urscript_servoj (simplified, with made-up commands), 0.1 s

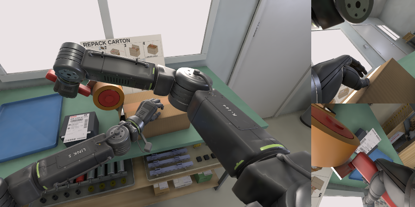R joints 86 13 -74 81 55 -71 -92, 656 36 1046, 96 -1 -29, -24 51 -82, 5, tips -13 8 100, 19 26 68, 5 25 67, -6 22 65, -16 25 65. L joints 64 10 -88 94 -27 -23 92, 495 -227 942, 40 -69 -61, -31 53 -79, 10, tips 13 -30 103, 18 -52 105, 3 -53 105, -11 -53 102, -23 -55 92. Torso joints 667. Base. Head -26 41. Camera 127 -35 1345, 68 -32 -66, -43 -90 0
right: servoj([1.5015, 0.2267, -1.2889, 1.4207, 0.9626, -1.2439, -1.6120])
right: rq_move(238)
right: set_thumb([-0.013, 0.008, 0.100])
right: set_index([0.019, 0.026, 0.068])
right: set_middle([0.005, 0.025, 0.067])
right: set_ring([-0.006, 0.022, 0.065])
right: set_little([-0.016, 0.025, 0.065])
left: servoj([1.1120, 0.1761, -1.5379, 1.6321, -0.4754, -0.4074, 1.5996])
left: rq_move(222)
left: set_thumb([0.013, -0.030, 0.103])
left: set_index([0.018, -0.052, 0.105])
left: set_middle([0.003, -0.053, 0.105])
left: set_ring([-0.011, -0.053, 0.102])
left: set_little([-0.023, -0.055, 0.092])
set_torso([0.667])
set_base([0.000, 0.000, 0.0000])
set_head([-0.4455, 0.7221])

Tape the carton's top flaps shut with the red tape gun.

right: servoj([1.5532, 0.1822, -1.3667, 1.3500, 0.9876, -1.2952, -1.6407])
right: rq_move(246)
right: set_thumb([-0.014, 0.010, 0.100])
right: set_index([0.019, 0.025, 0.063])
right: set_middle([0.004, 0.026, 0.062])
right: set_ring([-0.007, 0.022, 0.059])
right: set_little([-0.013, 0.025, 0.060])
left: servoj([1.0839, 0.1705, -1.5291, 1.6028, -0.5066, -0.3869, 1.6036])
left: rq_move(117)
left: set_thumb([0.005, 0.003, 0.103])
left: set_middle([0.003, -0.054, 0.105])
set_torso([0.669])
set_base([0.000, 0.000, 0.0005])
